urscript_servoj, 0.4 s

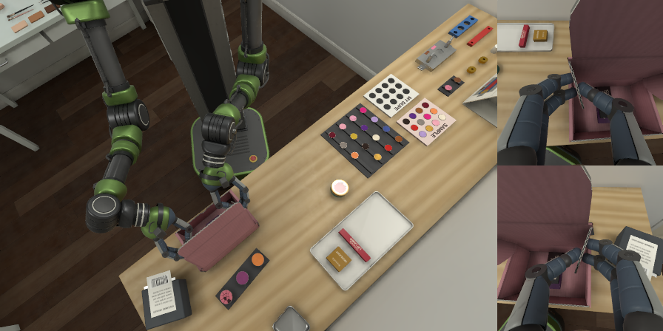R joints 2 27 84 58 -99 48, 710 -87 185, 60 42 -68, 60 -80 4, 1, tips 0 -5 141, 12 16 146, -12 9 145. L joints -23 6 114 1 -62 118, 618 70 185, 67 31 -68, 40 -92 -3, 0, tips 0 4 141, 12 -17 146, -12 -10 145. Torso joints 609. Base. Camera 821 146 941, -40 -3 -92, 15 98 -10
servoj([0.0321, 0.4709, 1.4620, 1.0116, -1.7201, 0.8398]) # right
rq_move(253) # right
set_thumb([0.000, -0.005, 0.141]) # right
set_index([0.012, 0.016, 0.146]) # right
set_middle([-0.012, 0.009, 0.145]) # right
servoj([-0.4085, 0.1014, 1.9875, 0.0192, -1.0852, 2.0640]) # left
rq_move(254) # left
set_thumb([0.000, 0.004, 0.141]) # left
set_index([0.012, -0.017, 0.146]) # left
set_middle([-0.012, -0.010, 0.145]) # left
set_torso([0.609])
set_base([0.000, 0.000, 0.0000])

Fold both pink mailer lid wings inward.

servoj([0.0964, 0.3116, 1.4902, 1.1207, -1.6336, 0.4878]) # right
rq_move(255) # right
set_thumb([0.000, 0.002, 0.137]) # right
set_index([0.012, -0.003, 0.139]) # right
set_middle([-0.012, 0.002, 0.142]) # right
servoj([-0.5310, -0.0389, 1.9283, -0.2021, -0.7831, 2.0450]) # left
rq_move(255) # left
set_thumb([0.000, -0.004, 0.137]) # left
set_index([0.012, 0.000, 0.140]) # left
set_middle([-0.012, -0.001, 0.141]) # left
